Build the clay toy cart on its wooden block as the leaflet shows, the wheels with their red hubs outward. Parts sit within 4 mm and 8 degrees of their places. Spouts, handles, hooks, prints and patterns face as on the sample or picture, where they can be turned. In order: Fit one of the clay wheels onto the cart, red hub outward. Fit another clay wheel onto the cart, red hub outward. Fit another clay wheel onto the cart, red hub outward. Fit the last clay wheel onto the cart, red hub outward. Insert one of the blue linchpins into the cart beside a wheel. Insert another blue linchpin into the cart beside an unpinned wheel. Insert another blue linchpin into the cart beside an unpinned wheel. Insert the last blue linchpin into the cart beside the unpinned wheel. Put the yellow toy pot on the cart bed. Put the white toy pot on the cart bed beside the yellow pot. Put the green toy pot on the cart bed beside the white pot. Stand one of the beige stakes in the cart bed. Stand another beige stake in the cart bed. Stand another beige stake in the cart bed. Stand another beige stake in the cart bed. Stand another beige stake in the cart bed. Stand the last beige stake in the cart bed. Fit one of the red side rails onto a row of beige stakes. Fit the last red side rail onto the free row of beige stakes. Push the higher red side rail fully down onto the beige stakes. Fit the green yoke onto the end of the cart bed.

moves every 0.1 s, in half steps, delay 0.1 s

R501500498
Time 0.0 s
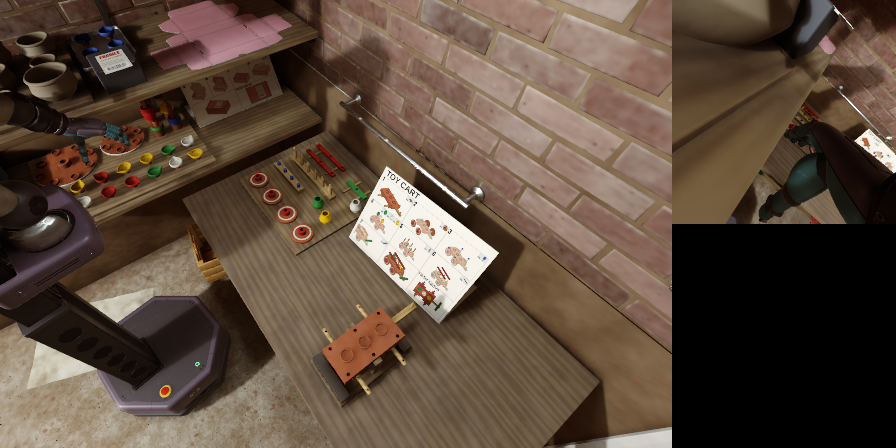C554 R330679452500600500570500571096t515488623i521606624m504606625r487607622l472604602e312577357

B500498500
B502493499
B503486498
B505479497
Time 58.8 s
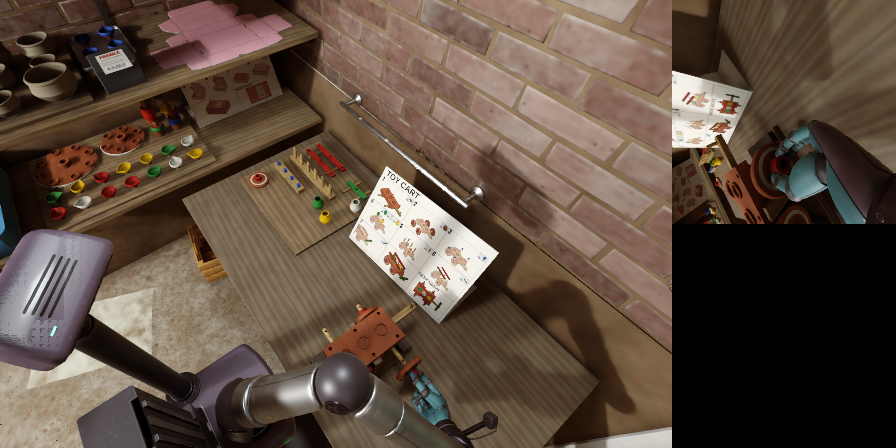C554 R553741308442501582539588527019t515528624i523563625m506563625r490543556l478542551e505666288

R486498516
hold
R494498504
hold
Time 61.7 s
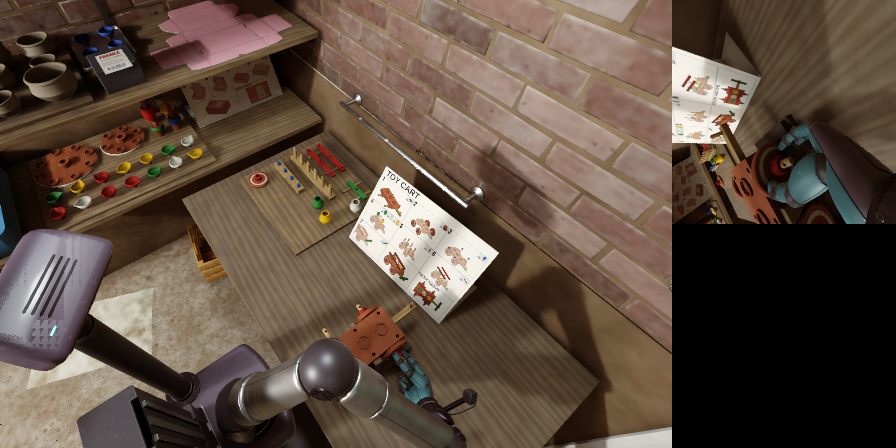C554 R546741318442501581539588527047t515516624i524578626m506578625r490541564l478539558e500661291

R531490455499498497500r500499502
R534478454500496496500
R525450468502488486500
R514424482504480477500
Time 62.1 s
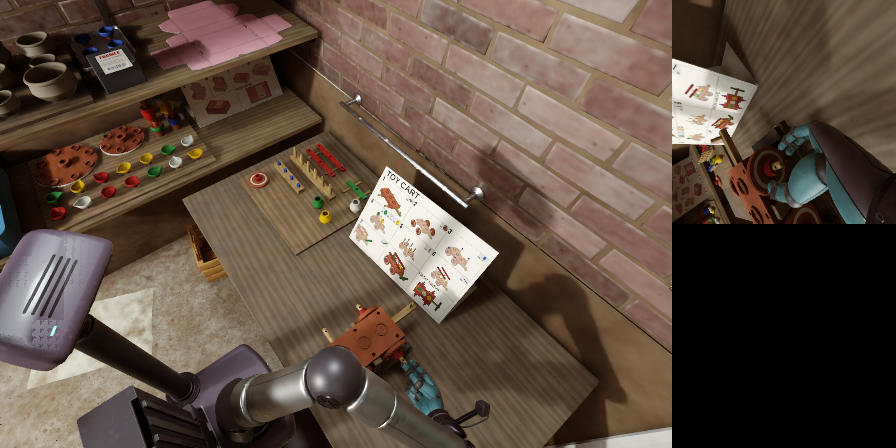C554 R552738310440503580541587528047t515516624i524578626m506578625r490540566l478539559e503664288

R504402495505474469500
R498394504504470467500e466474507
R493400515504470467500
R489412526504468467500
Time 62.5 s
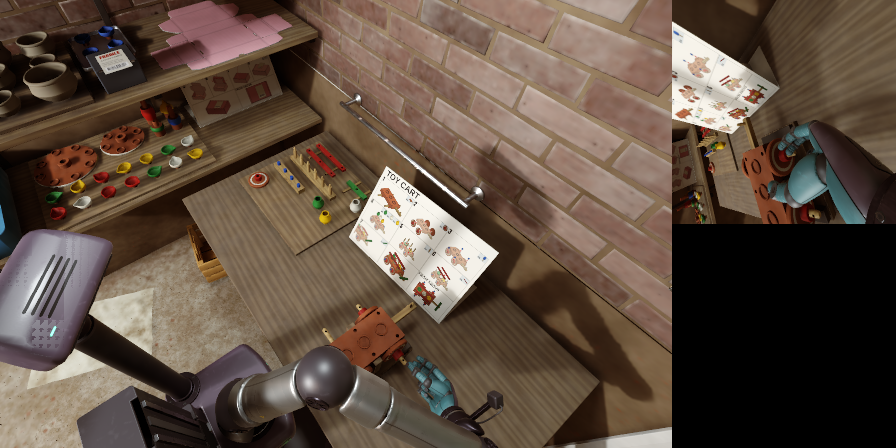C554 R552721310429514569551578537047t515516624i524578626m506578625r490540566l478539559e497659289

R479432537505470465500
R469450550505468465500
R458472564505470465500
R450490576504470467500
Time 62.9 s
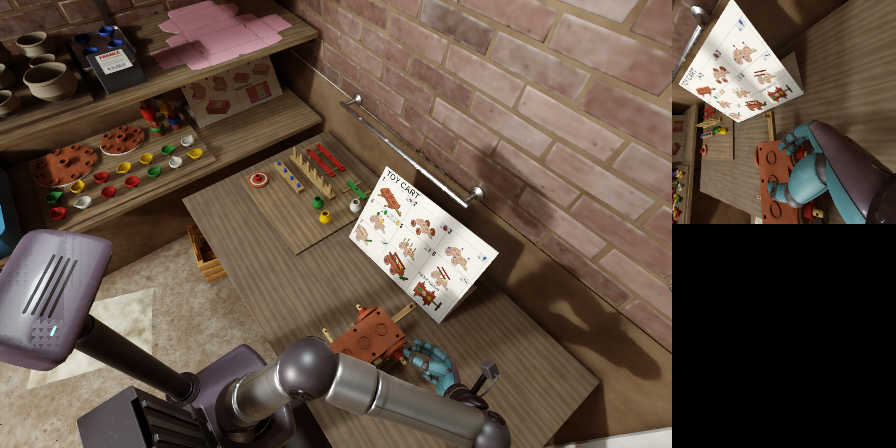C554 R547712317421528555558565549047t515516624i524578626m506578625r490540566l478539559e489654291

R444506587504470467500
R441514592504470467500
R439516593505468465500
R438518595505470465500
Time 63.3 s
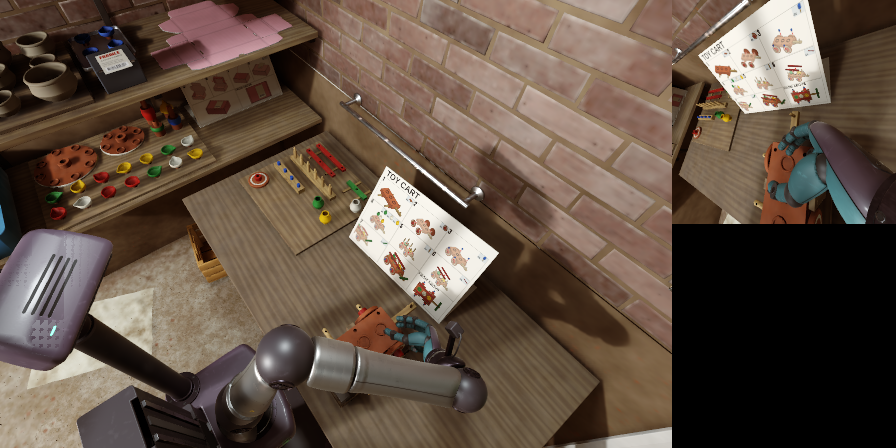C554 R537714333420543541559551562047t515516624i524578626m506578625r490540566l478539559e480650294

R438518595505470465500
R436518594505470465500
R436518594505470465500
R436518594505470465500
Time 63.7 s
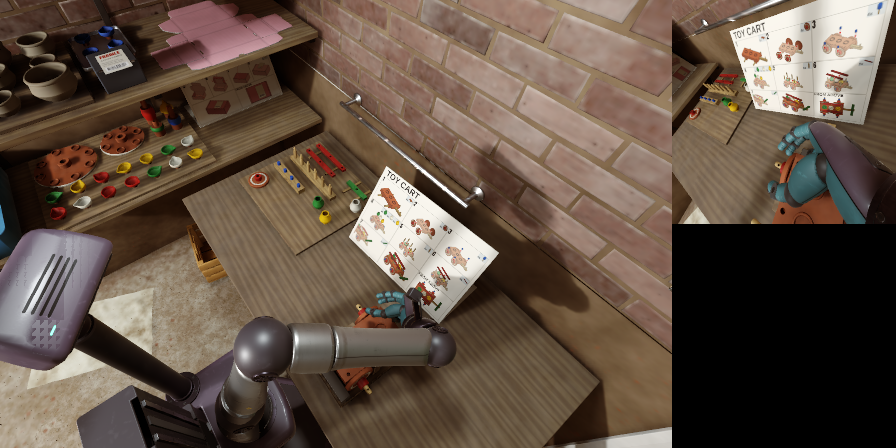C554 R527719349424559527556537574047t515516624i524578626m506578625r490540566l478539559e471647296

R436518594505470465500
R437518592505470465500
R435516591505470465500
R435518591504470467500
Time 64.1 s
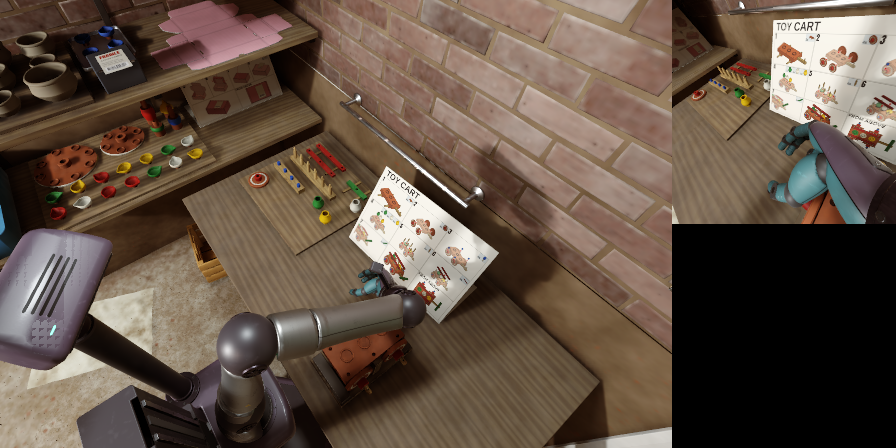C554 R516723366434574516547524585047t515516624i524578626m506578625r490540566l478539559e466646297

R434518593504470467500
R435520591505470465500
R435520591505470465500
R435518591505470465500
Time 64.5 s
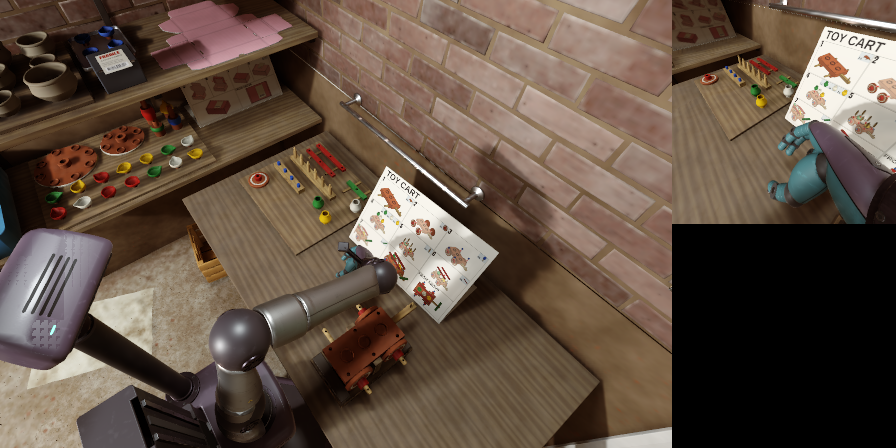C554 R506727382449586506534514593047t515516624i524578626m506578625r490540566l478539559e463645299

R435518591505470465500
R433518591505470465500
R433520591505470465500
R433520591507470466500
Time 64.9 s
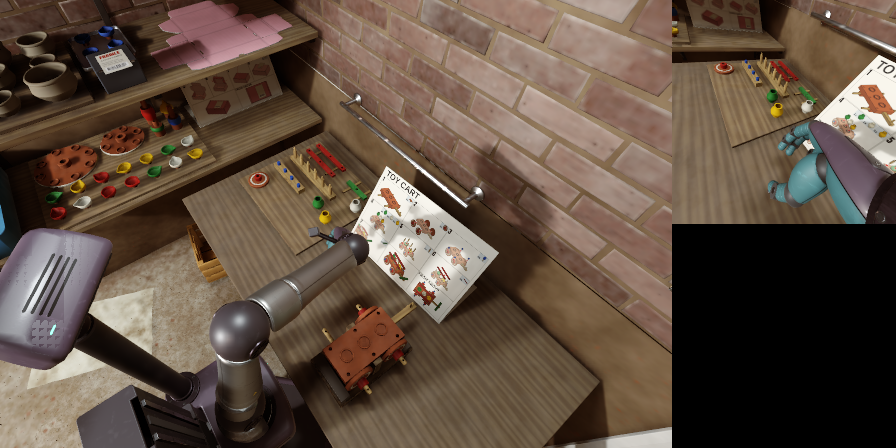C554 R495731398468595500518506598047t515516624i524578626m506578625r490540566l479539559e463646304

R433520591507470466500
R434520589507470466500
R439518582506472468500
R445516574504474471500e491514551
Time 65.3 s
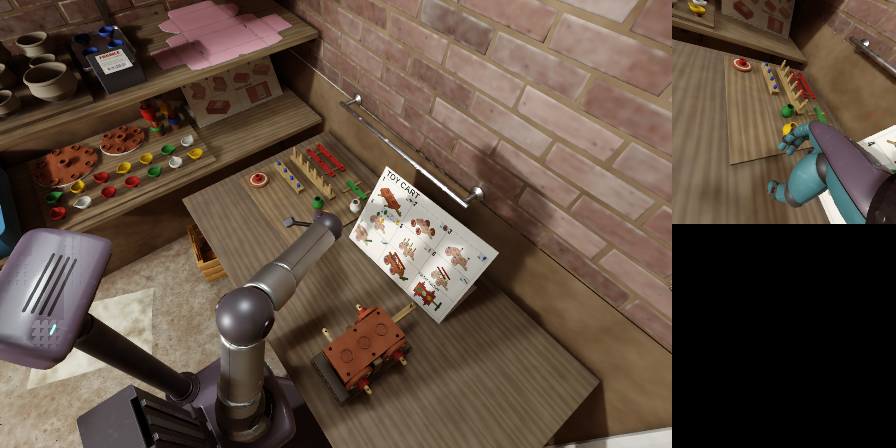C554 R484735414488599499501501600047t515516624i524578626m506578625r490540566l479539559e464648312

R457512557504480477500
R466510542503486484500
R482504520502492490500
R492500507
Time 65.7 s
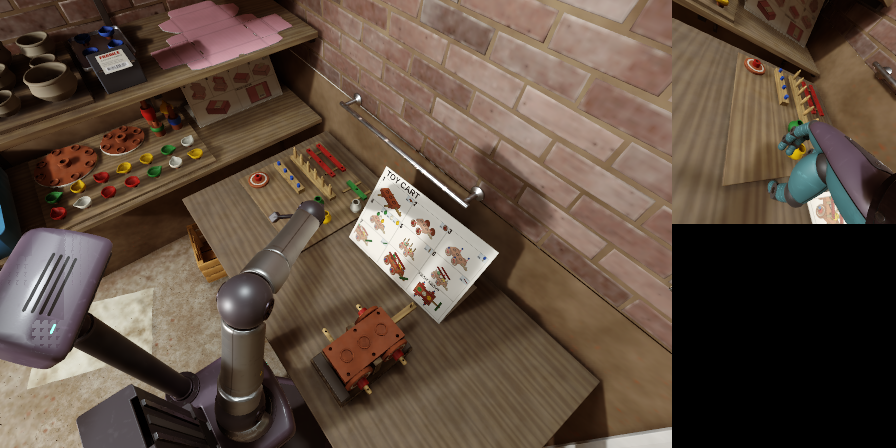C554 R478737423500600500491500600047t515516624i524578626m506578625r490540566l479539559e462650318

R498498499
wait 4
R502498496
R502498495
hold
